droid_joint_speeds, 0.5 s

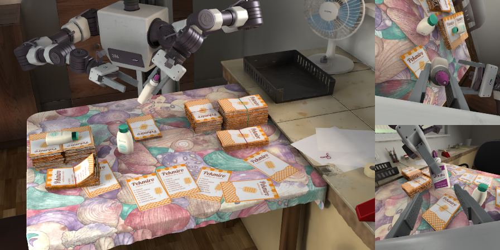R joints 82 12 -73 104 -31 -2 -105, 451 254 156, 0 97 -25, 98 5 18, 74. L joints 12 111 4 122 -44 26 -33, 459 340 159, 53 -45 -72, -7 -87 49, 30. Torso joints 450. Camera 1708 1209 902, -75 -43 -50, -49 87 -2

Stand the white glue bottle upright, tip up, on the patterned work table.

[0.03, 0.01, 0.00, 0.00, -0.04, 0.02, 0.03, 0.29, -0.72, 0.44, 0.05, -0.55, 0.07, 0.01, -0.53, 0.80, 0.000]
